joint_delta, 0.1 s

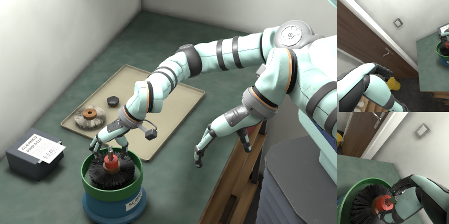R joints 56 44 -41 100 70 -108 95, 565 -186 177, 2 -1 -100, 99 -17 2, 46, tips 14 10 104, 18 69 106, 3 69 105. L joints 127 73 -82 119 127 -101 106, 407 136 445, 0 0 -100, -100 0 0, 81, tips 13 10 103, 18 -89 104, 3 -90 105. Torso joints 312. Base. Camera 721 784 1147, -23 -73 -64, -95 30 0

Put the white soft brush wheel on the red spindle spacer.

R536515517507563450517510t499495500i500506500m500505500 B500500500
